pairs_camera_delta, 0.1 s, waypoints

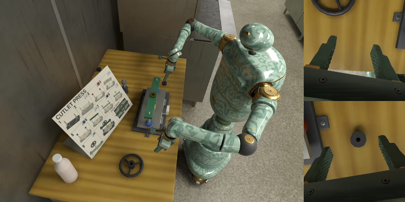R 100 -192 1504, -27 62 73, 6 -75 66, 77. L 33 228 1036, -36 54 76, 28 -72 64, 58. Base. Camera 2051, 3 -65 -76

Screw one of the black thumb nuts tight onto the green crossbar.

R: position x=+1 y=+1 z=+8 rotation rx=+0.2 ry=+1.2 rz=+1.1 | L: position x=+0 y=+0 z=+0 rotation rx=+0.0 ry=+0.1 rz=+0.5 | base forward=+0 left=+0 turn_left=+0.0
